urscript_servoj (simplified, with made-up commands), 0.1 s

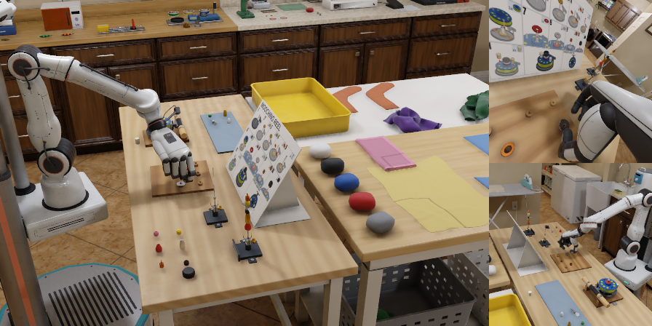R joints 27 -12 131 -57 53 66, 411 -283 41, 0 0 -100, 18 -98 0, 24, tips 24 35 155, 24 99 157, 9 62 105, -14 57 94, -30 56 85. Torso joints 383. Base. Camera -246 -1810 999, 46 75 -48, 85 -53 -2
servoj([0.4686, -0.2085, 2.2867, -0.9897, 0.9187, 1.1484])
rq_move(209)
set_thumb([0.024, 0.035, 0.155])
set_index([0.024, 0.099, 0.157])
set_middle([0.009, 0.062, 0.105])
set_ring([-0.014, 0.057, 0.094])
set_little([-0.030, 0.056, 0.085])
set_torso([0.383])
set_base([0.000, 0.000, 0.0000])

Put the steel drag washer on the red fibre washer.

servoj([0.4666, -0.2002, 2.2985, -0.9988, 0.9029, 1.1741])
rq_move(210)
set_thumb([0.024, 0.034, 0.155])
set_index([0.023, 0.098, 0.157])
set_middle([0.009, 0.061, 0.105])
set_base([0.000, 0.000, -0.0001])
